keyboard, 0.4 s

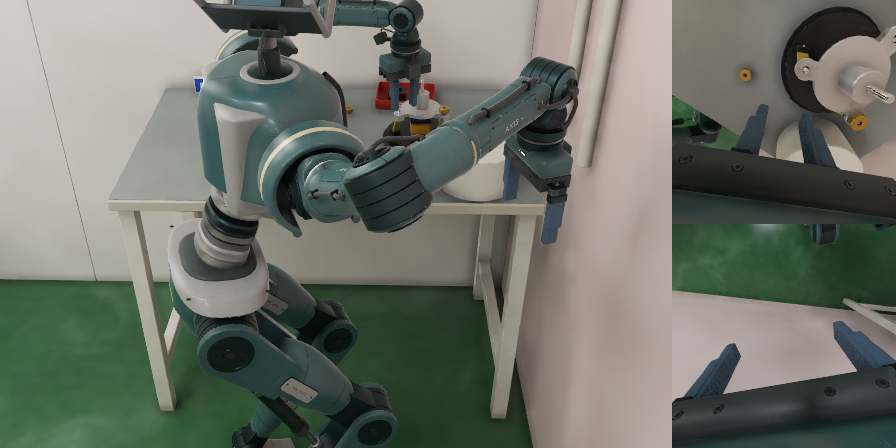R 275 661 970, 0 100 0, -29 0 96, 110. L 143 818 1664, 0 100 1, 90 -1 43, 37. Base. Camera 977, -1 57 82, 100 2 0

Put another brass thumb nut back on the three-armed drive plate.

L> a42 f52 s19 k1 q44
